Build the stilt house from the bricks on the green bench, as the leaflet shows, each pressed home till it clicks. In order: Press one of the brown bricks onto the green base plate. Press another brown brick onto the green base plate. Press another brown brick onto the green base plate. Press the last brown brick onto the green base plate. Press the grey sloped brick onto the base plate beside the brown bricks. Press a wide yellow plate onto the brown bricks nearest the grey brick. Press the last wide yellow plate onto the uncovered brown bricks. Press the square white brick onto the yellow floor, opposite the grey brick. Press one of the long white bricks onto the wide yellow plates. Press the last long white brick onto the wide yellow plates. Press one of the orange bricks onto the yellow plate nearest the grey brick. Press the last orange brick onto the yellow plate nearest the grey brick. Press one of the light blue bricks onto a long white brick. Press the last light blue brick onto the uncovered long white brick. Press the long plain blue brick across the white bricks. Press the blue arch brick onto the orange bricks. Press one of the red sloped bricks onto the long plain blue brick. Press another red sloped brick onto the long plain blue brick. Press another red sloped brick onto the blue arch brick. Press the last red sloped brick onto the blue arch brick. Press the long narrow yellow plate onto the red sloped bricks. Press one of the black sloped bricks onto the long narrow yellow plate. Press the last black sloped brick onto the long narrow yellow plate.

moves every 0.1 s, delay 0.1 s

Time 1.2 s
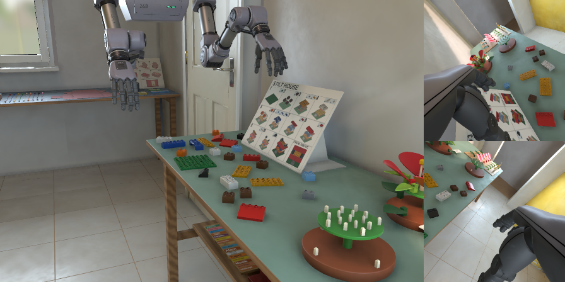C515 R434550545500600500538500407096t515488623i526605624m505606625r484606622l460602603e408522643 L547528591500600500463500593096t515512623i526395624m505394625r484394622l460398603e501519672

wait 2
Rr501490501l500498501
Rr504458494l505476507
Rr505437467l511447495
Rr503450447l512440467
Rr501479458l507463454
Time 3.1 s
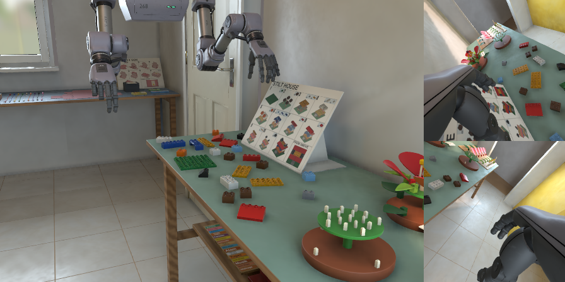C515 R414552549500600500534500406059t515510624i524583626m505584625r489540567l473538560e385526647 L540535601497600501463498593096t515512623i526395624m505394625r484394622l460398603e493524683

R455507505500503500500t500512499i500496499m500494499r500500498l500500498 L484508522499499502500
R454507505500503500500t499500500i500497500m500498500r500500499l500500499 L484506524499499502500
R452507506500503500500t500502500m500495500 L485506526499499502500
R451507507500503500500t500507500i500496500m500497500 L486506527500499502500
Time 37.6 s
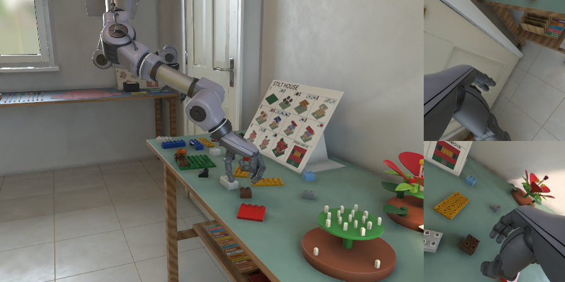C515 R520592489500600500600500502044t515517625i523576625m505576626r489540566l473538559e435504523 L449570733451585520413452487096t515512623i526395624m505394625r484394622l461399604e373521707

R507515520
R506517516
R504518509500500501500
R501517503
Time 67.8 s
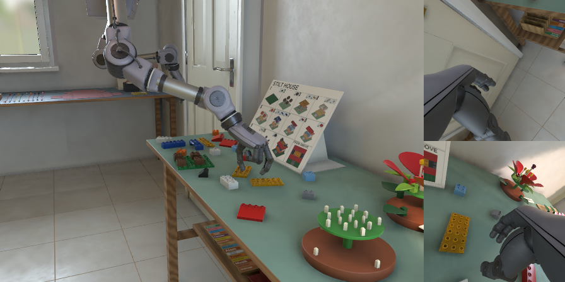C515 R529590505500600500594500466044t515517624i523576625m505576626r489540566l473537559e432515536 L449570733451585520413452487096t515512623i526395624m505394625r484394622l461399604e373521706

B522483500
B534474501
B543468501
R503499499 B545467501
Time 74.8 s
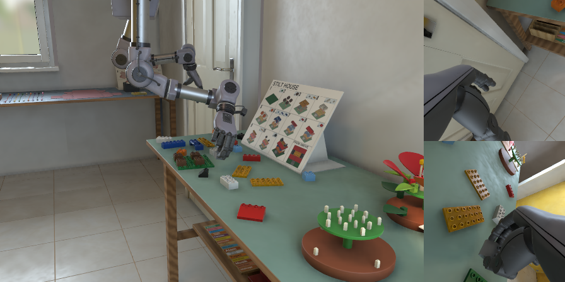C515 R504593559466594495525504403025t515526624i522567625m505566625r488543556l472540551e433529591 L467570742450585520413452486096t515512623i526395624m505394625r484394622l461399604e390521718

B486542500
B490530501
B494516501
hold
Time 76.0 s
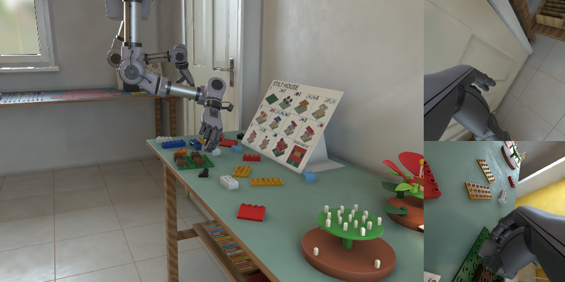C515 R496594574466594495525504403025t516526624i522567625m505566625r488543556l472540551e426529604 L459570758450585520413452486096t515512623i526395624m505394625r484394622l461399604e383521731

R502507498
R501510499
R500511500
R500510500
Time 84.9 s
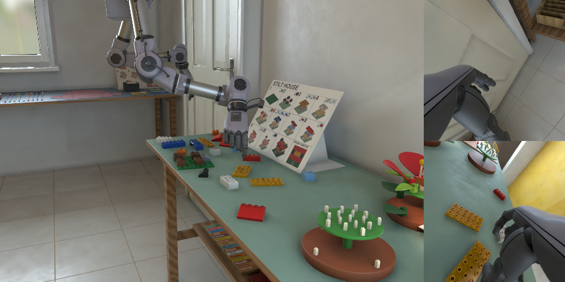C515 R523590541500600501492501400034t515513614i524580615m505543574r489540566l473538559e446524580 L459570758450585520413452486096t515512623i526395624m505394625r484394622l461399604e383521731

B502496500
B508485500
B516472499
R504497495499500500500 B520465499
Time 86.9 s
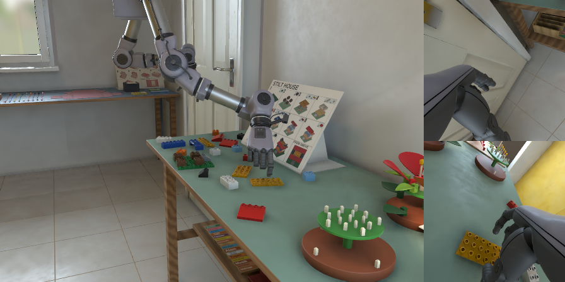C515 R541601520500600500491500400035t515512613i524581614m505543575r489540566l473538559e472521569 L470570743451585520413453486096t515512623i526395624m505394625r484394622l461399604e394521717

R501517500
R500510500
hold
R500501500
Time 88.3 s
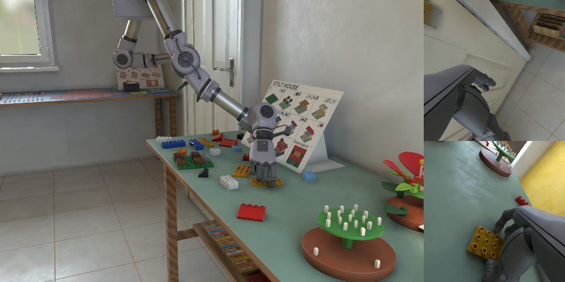C515 R542609520501600500491500400027t515518608i524576609m505543574r489540566l473538559e478519572 L470570743451585520413452486096t515512623i526395624m505394625r484394622l461399604e394521717

Rt501510499i499492499m500500497r500500497
Ri499492499m500500497r500500497l500500498
R498501501m500500497r500500497l500500498
R498495501m500500497r500500497l500500498
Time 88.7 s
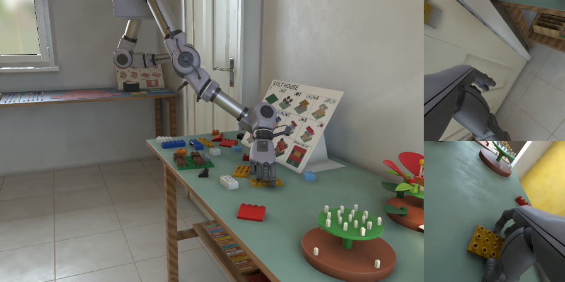C515 R542609520500600500491500400025t515519608i524575609m505543570r489540562l473538556e478520572 L470570743451585520413452486096t515512623i526395624m505394625r484394622l461399604e394521717

R498487501
R497485503500497501500m500500497r500501497l500501498
R496487506500494500500t501509498i499491497m500500497l500501498
R493490512500490500500
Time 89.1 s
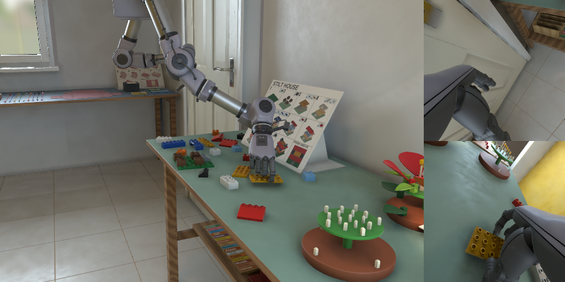C515 R541603521500600500496500400025t515520609i523575610m505543566r488541558l473539553e470522570 L470570743451585520413452486096t515512623i526395624m505394625r484394622l461399604e394521717

R490493516500487500500m500500497r500501498l500501498
R489494518500484500500
R489495519501482500500
R489496518501481500500m500501499r500501499l500501499
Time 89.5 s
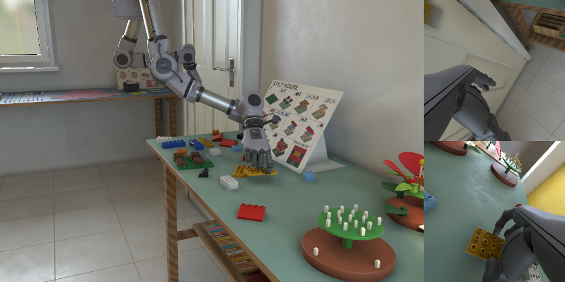C515 R537600529500600500518500402025t515520609i523575610m505543564r488542556l472539551e456525569 L470570743451585520413452486096t515512623i526395624m505394625r484394622l461399604e394521717

R489497517500480500500
R490497516500480500500
R491497516501480500500
R492497515501481499500
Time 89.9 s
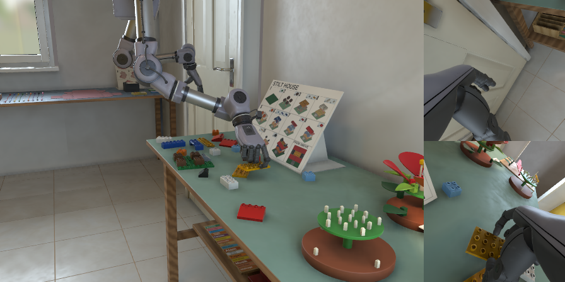C515 R533599536500600500546500411025t515520609i523575610m505544563r488543556l472540551e444526568 L470570743450585520413452486096t515512623i526395624m505394625r484394622l461399604e394521717

R491497515500481499500
R491498515500481500500
R491498515500481500500
R492498514501481500500
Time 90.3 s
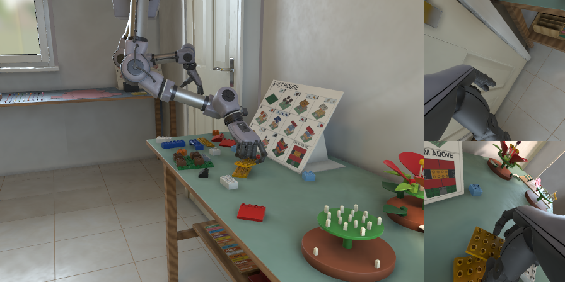C515 R529598543500600499569500427025t515520609i523575610m505544563r488543556l472540551e434525567 L470570743451585520413452486096t515512623i526395624m505394625r484394622l461399604e394521717

R491498514501480500500
R491498514500480500500
R491497515500480499500
R491497515501481500500
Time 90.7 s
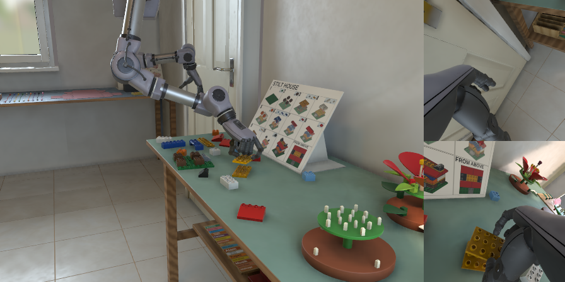C515 R526597549500600500587500450025t515520609i523575610m505544563r488543556l472540551e427523565 L470570743451585520413452486096t515512623i526395624m505394625r484394622l461399604e394521717

R490498515501481500500
R490498516501481500500
R490497517500480500500
R490497518500480500500
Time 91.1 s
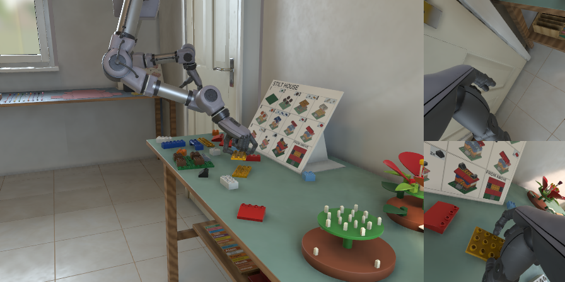C515 R522596556500600500597500477025t515520609i523575610m505544563r488543556l472540551e421521563 L470570743451585520413452486096t515512623i526395624m505394625r484394622l461399604e394521717

R489497518501481500500
R488497519501482500500
R489497519500484500500
R490498516500488500500
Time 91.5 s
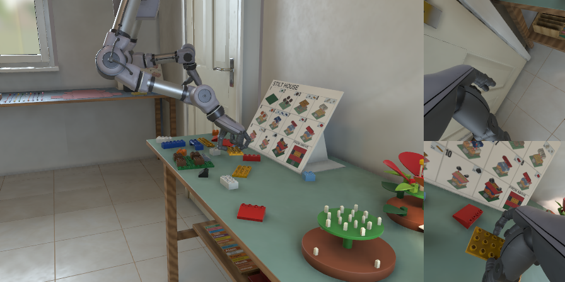C515 R517594564500600500600500503025t515520609i523575610m505544563r488543556l472540551e416519563 L470570743451585520413452486096t515512623i526395624m505394625r484394622l461399604e394521717

R492498513501491500500
R496499507
R499499502
hold
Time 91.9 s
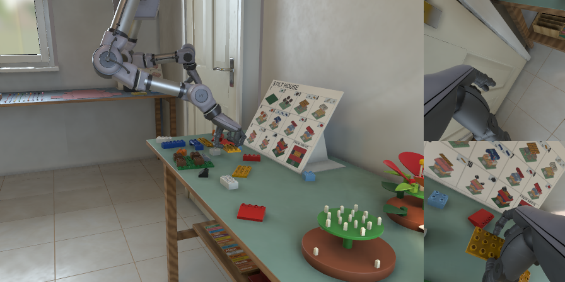C515 R515594568501600501599499511025t515520609i523575610m505544563r488543556l472540551e415519563 L470570743451585520413452486096t515512623i526395624m505394625r484394622l461399604e394521717

hold
Rt502509497m500501500 B499501500
B491502500
B477505500
R496501500 B462509500
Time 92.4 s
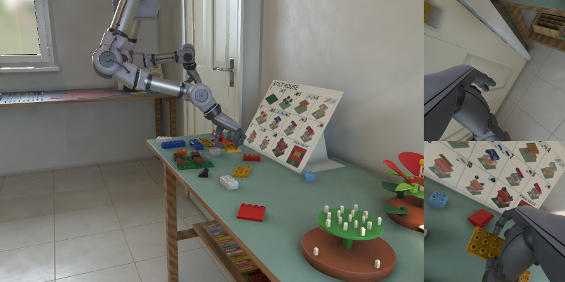C515 R514593568501600501599499511025t515520609i523575610m505545563r488543556l472540551e410519564 L468570744451585520413453486096t515512623i526395624m505394625r484394622l461399604e390521717

B452511499
B448512499
B452511500
B461509500
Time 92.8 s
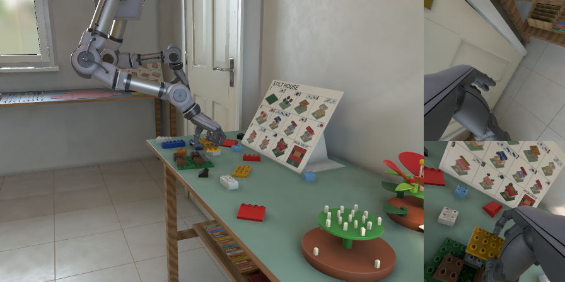C515 R492594570500600501599500511026t515520609i523575610m505545563r488543556l472540551e389519566 L447570746450585520413452487096t515512623i526395624m505394625r484394622l461399604e369521719

B477505500
hold
hold
hold
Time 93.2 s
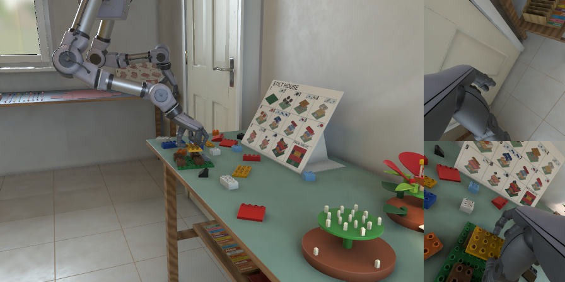C515 R483594571500600501599499511026t515520609i523575610m505545563r488543556l472540551e383519566 L438570747451585520413452487096t515512623i526395624m505394625r484394622l461399604e363521720

hold
hold
hold
hold
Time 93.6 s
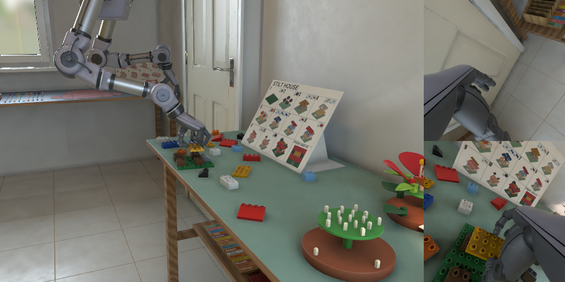C515 R484594571500600501599500511026t515520609i523575610m505545563r488543556l472540551e383519566 L439570746451585520413452486096t515512623i526395624m505394625r484394622l461399604e363521720

hold
R500505500
R501509501
R501512501
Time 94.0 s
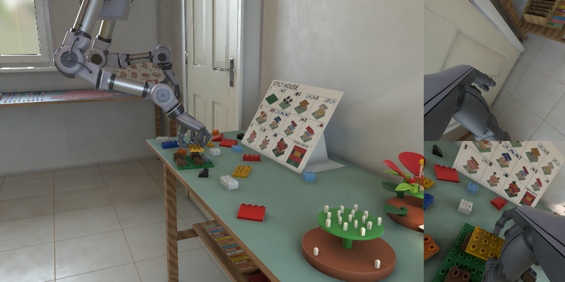C515 R484595571500600501599500511026t515520609i523575610m505545563r488543556l472540551e384519567 L439570746451585520413452487096t515512623i526395624m505394625r484394622l461399604e363521720

R501511500
R501507500
R500502500
hold
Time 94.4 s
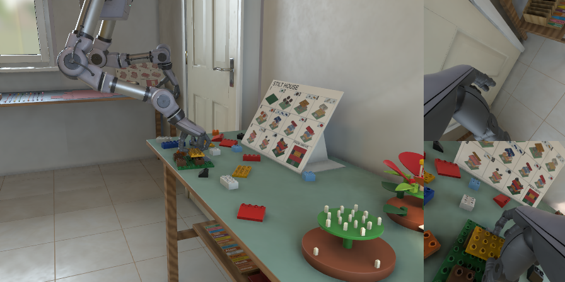C515 R484599571500600501599500511026t515520609i523575610m505545563r488543556l472540551e385520569 L439570746451585520413452486096t515512623i526395624m505394625r484394622l461399604e363521720

hold
R499501501502500500500
R499503501505500499500
R499503501
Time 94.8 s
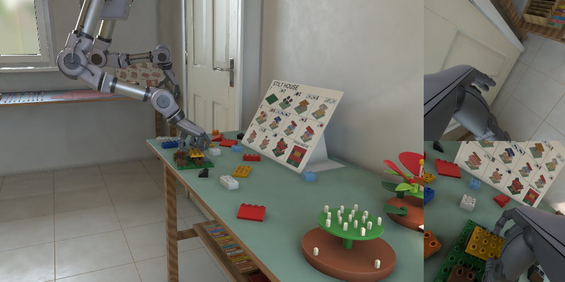C515 R484599571501600503599499511026t515520609i523575610m505545563r488543556l472540551e385520568 L439570747451585520413452486096t515512623i526395624m505394625r484394622l461399604e363521720

R500503500
R501503500
R502503499
R501502499
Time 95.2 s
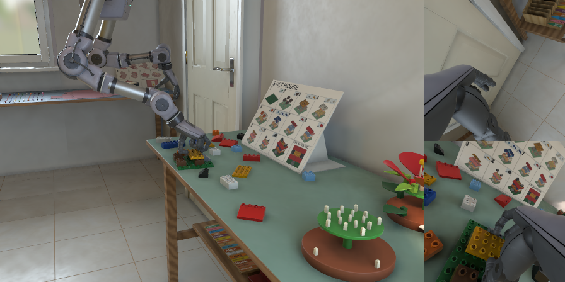C515 R484600571501600505599498511026t515520608i523575610m505545563r488543556l472540551e385520568 L439570747451585520413452486096t515512623i526395624m505394625r484394622l461399604e363521720

R499503500
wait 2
R499501500t501505499i499496499
R499500500t500500501i500499500
Rt500499500i500501500
hold
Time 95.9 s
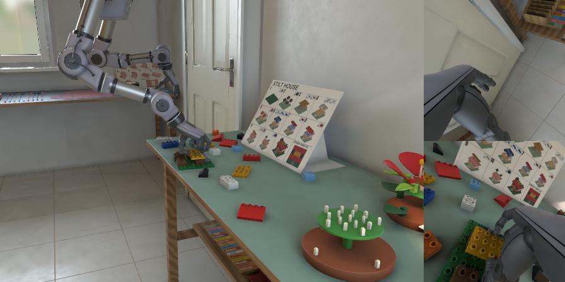C515 R484600571501600505599498511026t515519609i524575609m505545563r488543556l472540551e385520568 L439570746451585520413452486096t515512623i526395624m505394625r484394622l461399604e363521720

R500500500t500498500i500502500
Rt500498500i500502501
Rt500497500i500502502
Ri500501501m500499504r500499503l500499503
Rt500498501m500498507r500498506l500499504
R500496500m500498508r500497507l500499504
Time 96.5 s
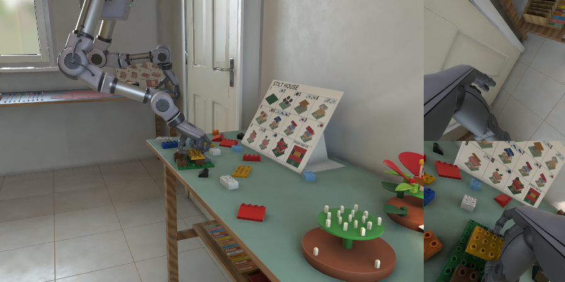C515 R484600571501600505599498511030t515515609i524578611m505544567r488542559l472539553e385520568 L439570747451585520413452486096t515512623i526395624m505394625r484394622l461399604e363521720

R500489499m500500506r500499506l500499505
R498486498m500500504r500500504
R495487496498500501500r500500503l500499504
R492493495497500501500m500500502
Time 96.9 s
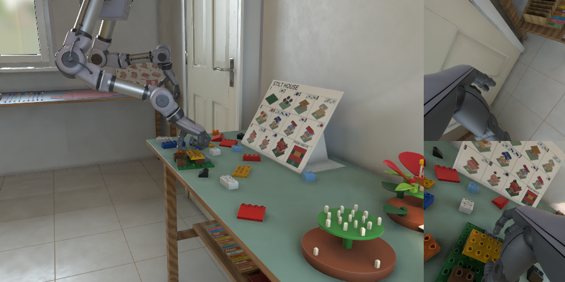C515 R483595570501600504599499511030t515515609i524578611m505543573r489540565l473538558e383518565 L439570746451585520413452487096t515512623i526395624m505394625r484394622l461399604e363521720

R489499493497500501500
R490505494497500501500
R494509496
R498510499499500500500
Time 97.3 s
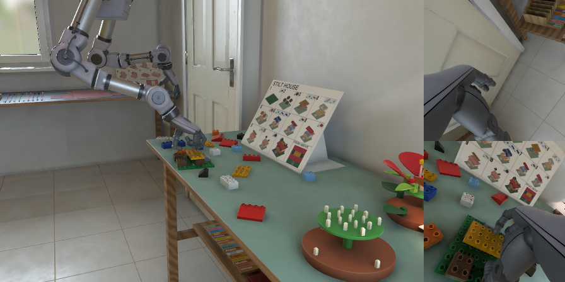C515 R479597568499600500599501511031t515515609i524578611m505543574r489540566l473538559e381517565 L439570746451585520413452487096t515512623i526395624m505394625r484394622l461399604e363521720

R500508500
R499508500
R499509500
R498511501
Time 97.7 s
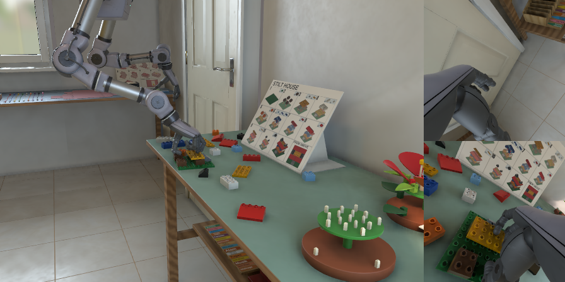C515 R480600568500600500599500511030t515515609i524576609m505543574r489540566l473538559e382518567 L439570746451585520413452487096t515512623i526395624m505394625r484394622l461399604e363521720

R496513501
R494514500i500503503
R494514500
R493513500i500504505
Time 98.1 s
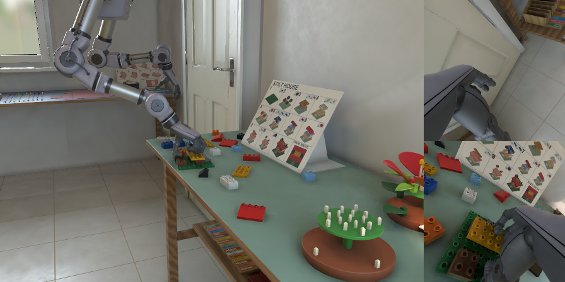C515 R480601568503600500599497511029t515515609i524575607m505543574r489540566l473538559e382518567 L439570746451585520413452487096t515512623i526395624m505394625r484394622l461399604e363521720

Ri500505506
R494510500i500506507
R495504500
R496497500i501507507
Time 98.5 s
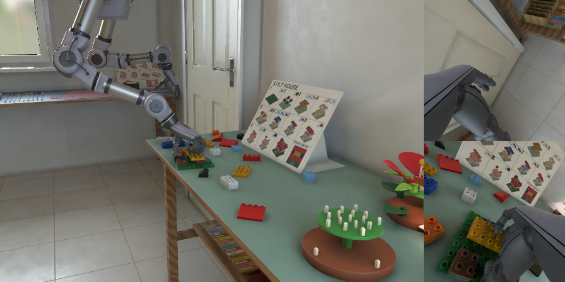C515 R480601568503600501599497511030t515515609i524576609m505543574r489540566l473538559e381518567 L439570746451585520413452487096t515512623i526395624m505394625r484394622l461399604e363521720

R498491500
R500489500
Ri500501500
Ri500497497
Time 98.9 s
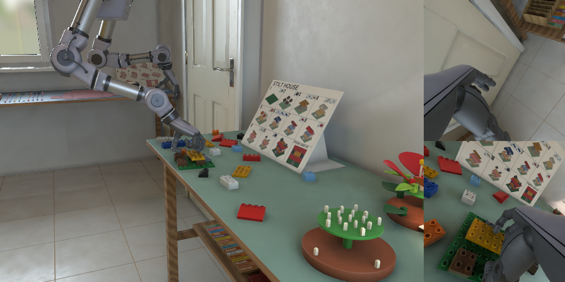C515 R479597568500600500599500511033t515515609i524582614m505543574r489540566l473538559e381517565 L439570746451585520413452486096t515512623i526395624m505394625r484394622l461399604e363521720

R500500500i500496496
hold
R501497499
R503492498500501500500
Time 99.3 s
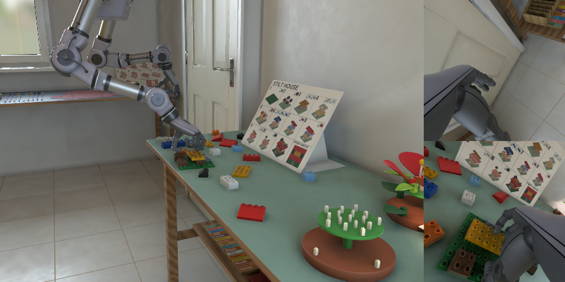C515 R479597568500600500599500511031t515515609i524578610m505543574r489540566l473538559e381517565 L439570747451585520413452486096t515512623i526395624m505394625r484394622l461399604e363521720

R508490494500503500500t500497504i500503504
R516490489500505500500
R525492482500508500500
R532494477500511500500
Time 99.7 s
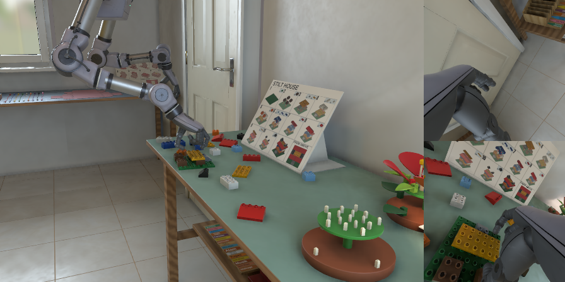C515 R485593563499600500600501503035t515512613i524581614m505543574r489540566l473538559e385517561 L439570747451585520413452486096t515512623i526395624m505394625r484394622l461399604e363521720

R537495473500515500500
R538496473499517500500
R538497473499518500500
R538498473500517499500
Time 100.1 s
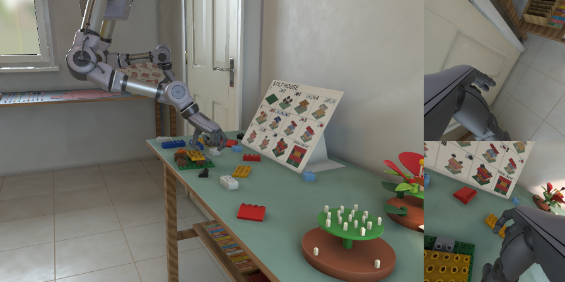C515 R501591551499600500598501480035t515512613i524581614m505543574r489540566l473538559e399520559 L439570747451585520413452487096t515512623i526395624m505394625r484394622l461399604e363521720

R537498473500515499500
R534497476499513500500
R527498481499510500500
R520499486499506500500
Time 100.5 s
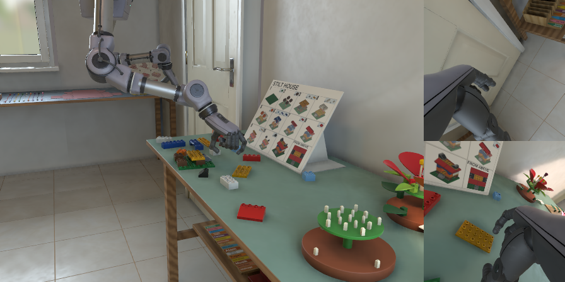C515 R515590541500600500592500462035t515512613i524581614m505543574r489540566l473538559e414521560 L439570747451585520413453486096t515512623i526395624m505394625r484394622l461399604e363521720

R512500490499503500500
hold
R501500499
hold
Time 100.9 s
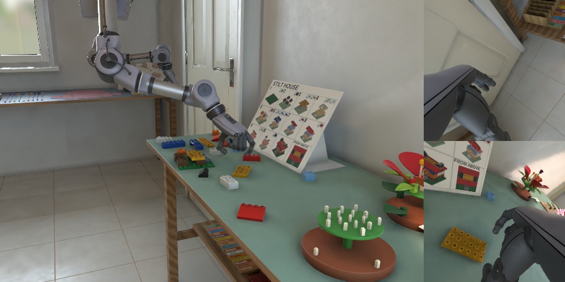C515 R518590538500600500591500459035t515512613i524581614m505543574r489540566l473538559e417521560 L439570746451585520413452486096t515512623i526395624m505394625r484394622l461399604e363521720

hold
R504506504
R508512509
R513519514
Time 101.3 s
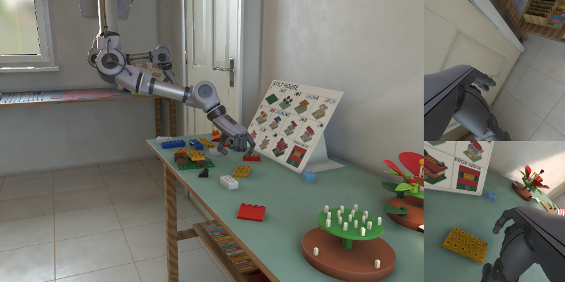C515 R519593540500600500591500459035t515512613i524581614m505543574r489540566l473538559e420522563 L439570746451585520413452487096t515512623i526395624m505394625r484394622l461399604e363521720

R515524515
R512525512
R508523508
R503520503
